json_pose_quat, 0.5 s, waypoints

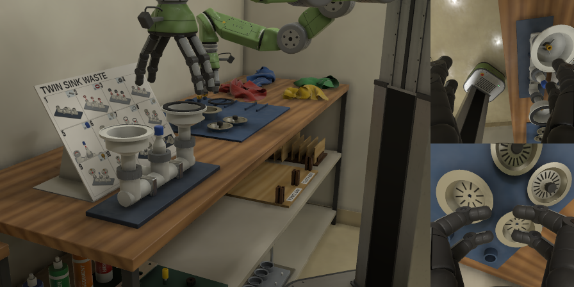R 389 -470 117, 0 1 -100, 13 99 1, 24, tips 18 -20 130, 18 20 130, -18 20 131, -18 -20 130. L 679 269 309, 0 0 -100, 62 -78 0, 126, tips 18 74 147, 18 -74 147, -18 -74 147, -18 74 147. Base. Camera 888 1215 492, -28 -91 -31, -96 30 0
{"right": {"position": [0.389, -0.470, 0.117], "rotation": [0.000, 0.065, 0.998, 0.003], "gripper": 0.024, "thumb": [0.018, -0.020, 0.130], "index": [0.018, 0.020, 0.130], "middle": [-0.018, 0.020, 0.131], "ring": [-0.018, -0.020, 0.130]}, "left": {"position": [0.679, 0.269, 0.309], "rotation": [0.001, 0.944, 0.330, -0.001], "gripper": 0.126, "thumb": [0.018, 0.074, 0.147], "index": [0.018, -0.074, 0.147], "middle": [-0.018, -0.074, 0.147], "ring": [-0.018, 0.074, 0.147]}, "base": [0.000, 0.000, 0.000]}

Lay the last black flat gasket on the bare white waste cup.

{"right": {"position": [0.299, -0.643, 0.068], "rotation": [-0.001, 0.158, 0.987, -0.002]}, "left": {"position": [0.679, 0.268, 0.309]}}
